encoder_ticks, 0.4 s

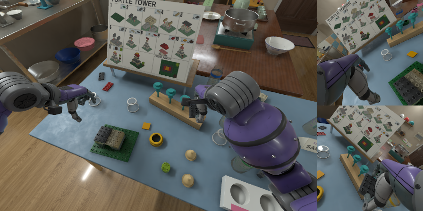R joints 46 26 -29 132 12 -106 45, 448 -131 917, 0 2 -100, 99 -10 0, 36, tips 15 13 110, 16 82 111, 6 45 63, -10 43 56. L joints 46 67 -32 118 54 -57 22, 472 269 888, 0 0 -100, -94 34 0, 50, tips 15 -2 124, 15 -91 125, 6 -44 74, -10 -40 66. Torso joints 437. Base. Head 0 52. Camera 159 0 1313, 61 0 -79, 0 -100 0
2573,2344,1717,3551,2186,842,2555,36,15,13,110,16,82,111,6,45,63,-10,43,56,2576,2815,1681,3392,2660,1403,2301,50,15,-2,124,15,-91,125,6,-44,74,-10,-40,66,437,0,0,2048,2049,2640

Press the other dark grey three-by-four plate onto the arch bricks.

2544,2247,1550,3472,2055,931,2584,21,16,30,106,18,63,106,6,45,62,-10,43,56,2575,2816,1681,3392,2661,1404,2301,50,15,-2,124,15,-92,125,6,-44,74,-10,-41,66,437,0,0,2048,2047,2638
